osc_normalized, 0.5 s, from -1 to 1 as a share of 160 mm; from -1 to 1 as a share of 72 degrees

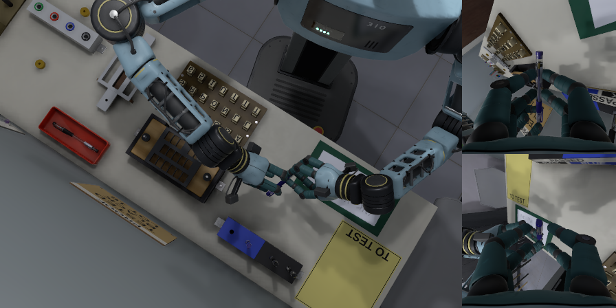R 449 -37 167, 9 67 -74, 0 -74 -67, 24, tips 18 -20 131, 19 20 131, -19 20 131, -19 -20 131. L 409 9 123, 1 -74 -67, 70 48 -53, 4, tips 19 11 131, 19 -10 131, -19 -10 131, -19 11 131. Base. Camera 525 -109 1186, -11 -4 -99, -32 95 -1

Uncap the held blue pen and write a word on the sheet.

[0.003, 0.005, -0.004, 0.000, 0.000, 0.000, 0.89, 0.000, 0.060, 0.000, 0.000, -0.058, 0.000, 0.000, -0.058, 0.000, 0.000, 0.070, 0.000, 0.000, 0.000, 0.000, 0.000, 0.000, 0.000, 1.00, 0.000, -0.031, -0.019, 0.000, 0.044, -0.037, 0.000, 0.044, -0.037, 0.000, -0.044, -0.037, 0.000, 0.000, 0.000]
